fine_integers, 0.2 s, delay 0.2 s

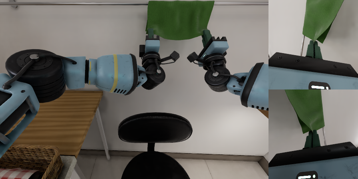R 733 -178 1299, 85 11 52, -52 -7 85, 2. L 708 41 1302, 83 11 54, 54 7 -84, 2. Base. Head 10 35. Camera 169 15 1392, 81 14 -57, 17 -99 0
73311,-17839,129890,7533,8632,15371,180,70810,4123,130236,-8168,7096,-13114,180,0,0,0,1730,6100

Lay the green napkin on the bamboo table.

69492,-18428,132763,8905,10182,14691,0,66953,3624,132960,-9546,8342,-12606,32,-6,8,1,1719,6073
